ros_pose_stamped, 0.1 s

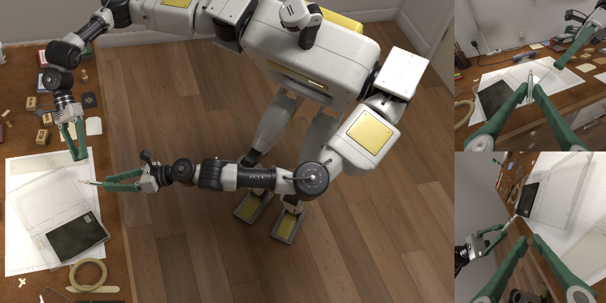R 684 -477 94, 48 66 -58, 18 -72 -67, 12. L 722 -333 103, 44 -83 -35, -89 -37 -26, 11. Camera 1369 333 1386, -58 -26 -77, -50 86 9
right_pose: {position: {x: 0.6837, y: -0.4768, z: 0.0944}, orientation: {x: -0.889, y: 0.008, z: -0.264, w: 0.373}}
right_gripper: {position: 0.0117}
left_pose: {position: {x: 0.7217, y: -0.3328, z: 0.1031}, orientation: {x: 0.638, y: -0.518, z: 0.525, w: 0.221}}
left_gripper: {position: 0.0114}

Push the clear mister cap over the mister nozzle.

right_pose: {position: {x: 0.7051, y: -0.4756, z: 0.0963}, orientation: {x: -0.883, y: 0.069, z: -0.224, w: 0.406}}
right_gripper: {position: 0.0004}
left_gripper: {position: 0.0000}
